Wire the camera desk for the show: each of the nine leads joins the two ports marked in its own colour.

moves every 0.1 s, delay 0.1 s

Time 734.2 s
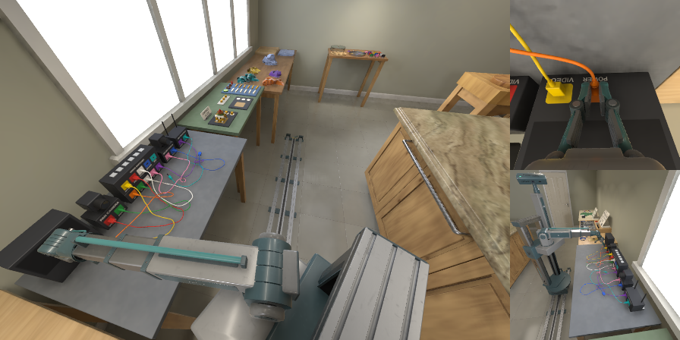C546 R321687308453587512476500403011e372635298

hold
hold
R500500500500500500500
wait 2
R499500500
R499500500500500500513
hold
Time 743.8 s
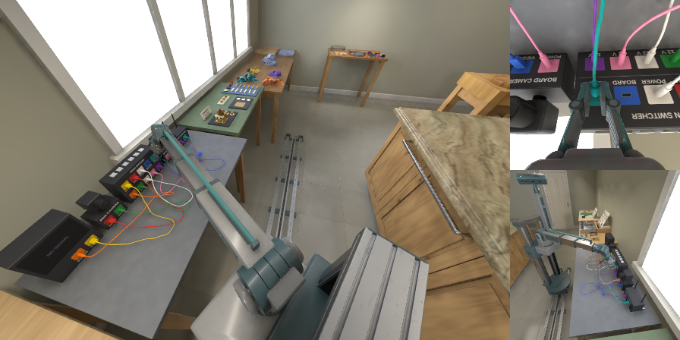C546 R355668438453587512476500403013e398619412

R484500504500500502500
R487500503
R489500503
R490500503
R494500501
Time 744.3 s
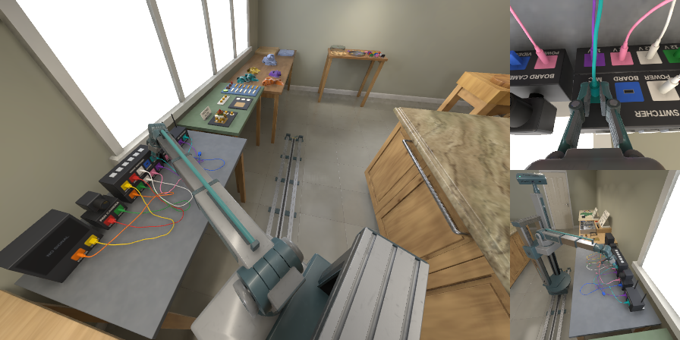C546 R353668439453588512475500403013e395619414

R498500500
R499500500
hold
hold
R500500500500500500500
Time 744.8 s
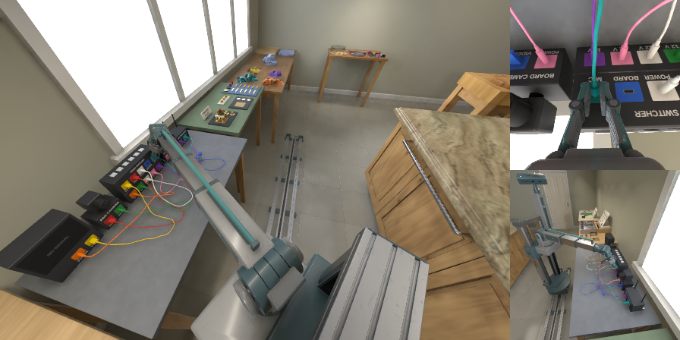C546 R354668439452587512475500403013e397619413

hold
hold
R499500500
R499500500500500500517
hold
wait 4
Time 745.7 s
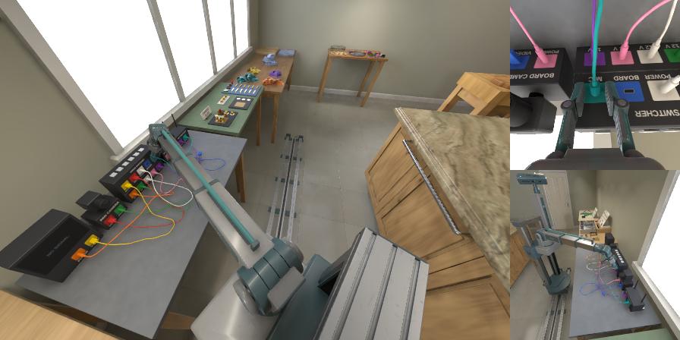C546 R353668439452587512475500403031e397619413

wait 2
R502497499500499501500
R506490499
R515483500500501501500
R526479506500506500500
R536482512500511500500
R539489518500517500500
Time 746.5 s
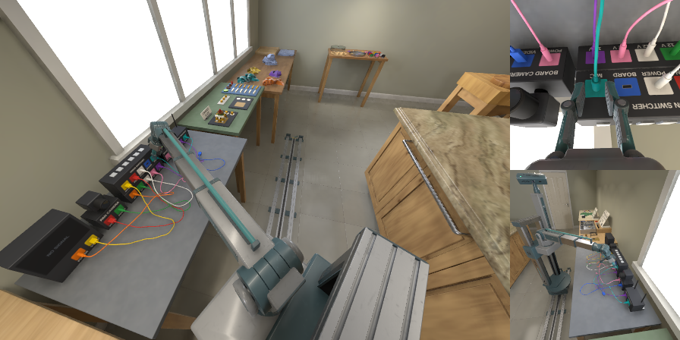C546 R359663440452586514473500404031e403614413

R538497521500521500500
R534504522500523500500
R531508522500524500500
R529510521500524500500
R527511520500524500500
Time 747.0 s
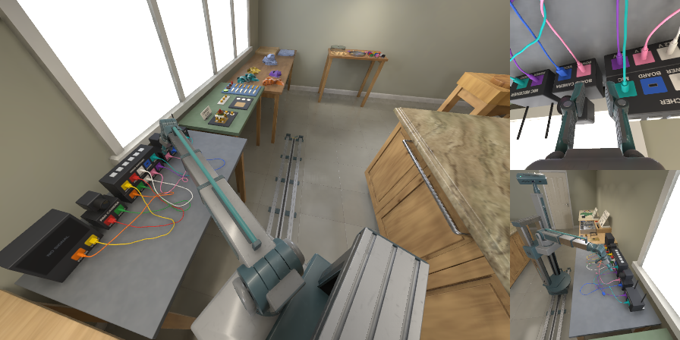C546 R373663448457586527446499416031e413615413

R526511519500524499500
R526512519500524499500
R526512518500523499500
R526514518500523500500
R525515518501523500500
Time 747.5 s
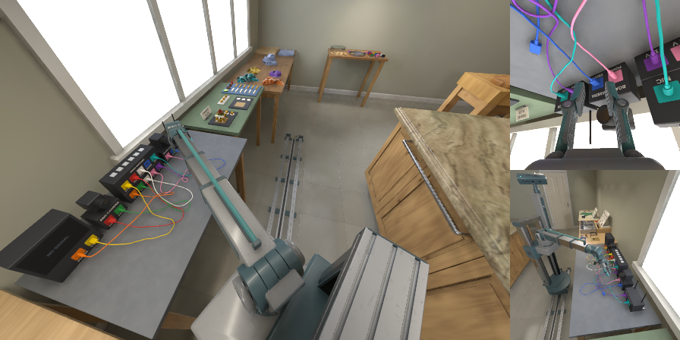C546 R384667456469587539421500438031e416619413

R525516518501524500500
R525517518500524500500
R527518519500524500500
R529520520500524499500
R529523521500522499500
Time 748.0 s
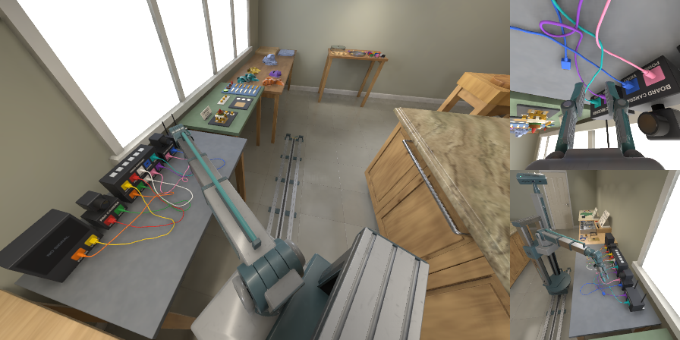C546 R394674463483587547405499468031e418626416

R526525521500519499500
R521523518500514500500
R512516511
R506507505
hold
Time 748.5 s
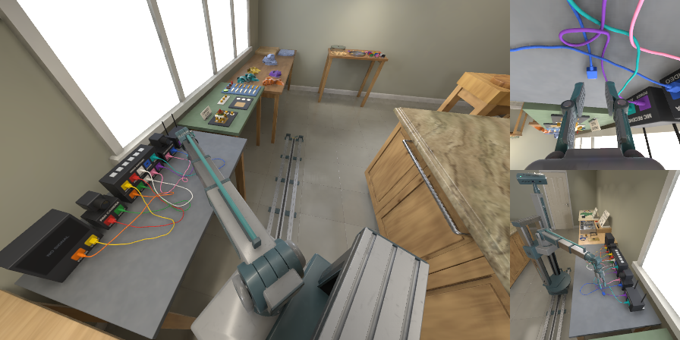C546 R403683470494587550401500489031e420632421

hold
hold
R501501510
R502502520
R502504530500499500500
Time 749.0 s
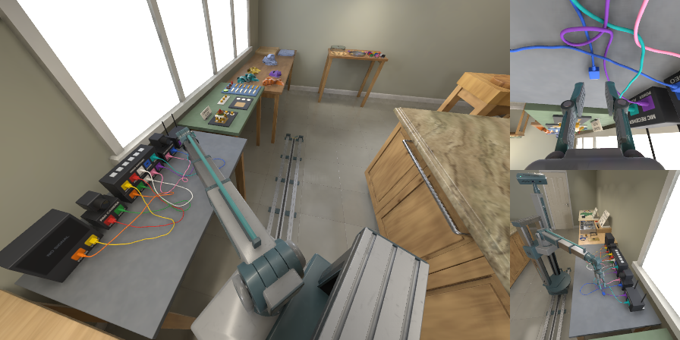C546 R404683473495587550401500489031e420633424

R502507533
R501514530
R500521525500499499500
R499526521
R498527517
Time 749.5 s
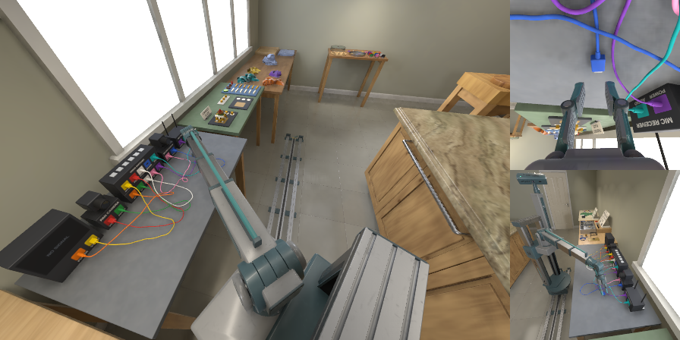C546 R404689484494587549401500488031e420638435

R495521510
R492514502
R494507489
R498503479
R503500474
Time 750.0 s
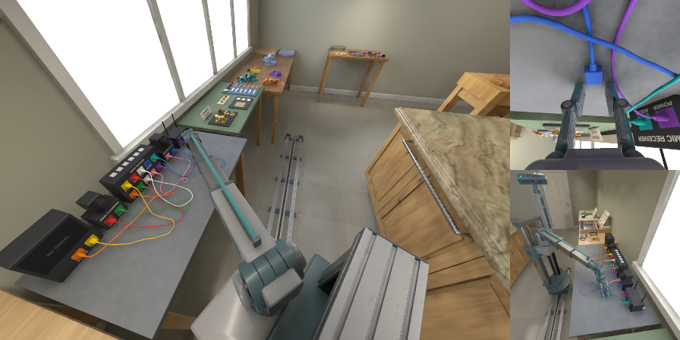C546 R402695484495587550401501488031e418643435

R504500476
R503500483
hold
R500500497
hold
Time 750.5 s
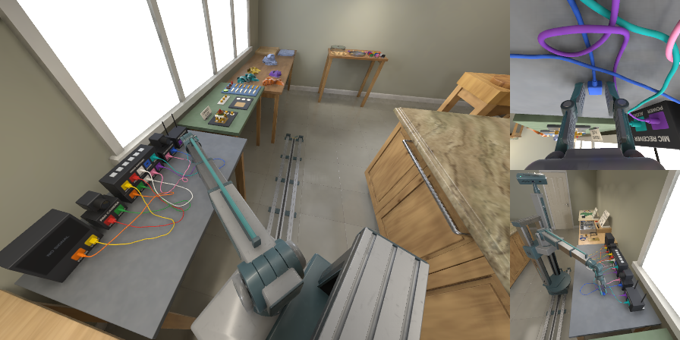C546 R403695478495587550401501488031e419643428

hold
R500500500500500500469
hold
hold
hold
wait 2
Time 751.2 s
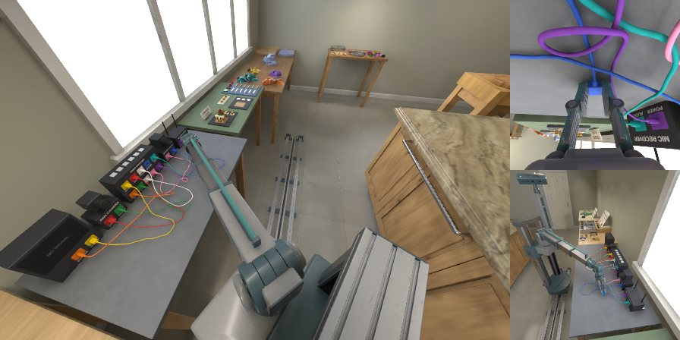C546 R403695478495587550401501488020e419643428

hold
hold
R501488499
R501475496500499500500
R496461487500493500500
R489456477500487500500
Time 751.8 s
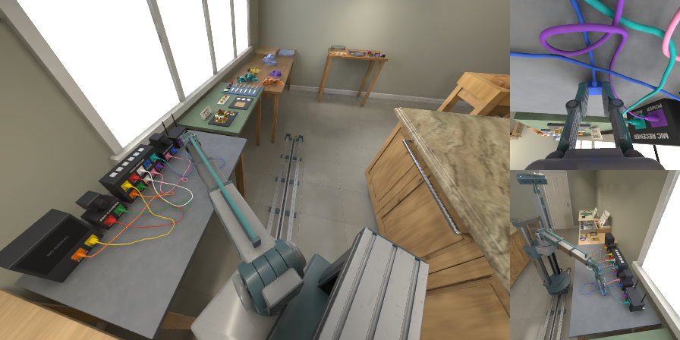C546 R403691477494587550401501487020e420638427

R481459469500481500500
R476466465500478500500
R473473465500476501500
R473477465500475501500
R474479467500475501500
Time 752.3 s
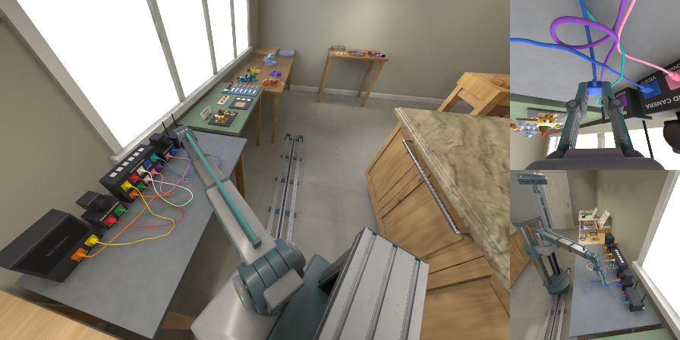C546 R395676465481587546408501461020e420625417

R475480467500475500500
R476482468500475500500
R476482468500475500500
R475483468500475500500
R475485467500475500500
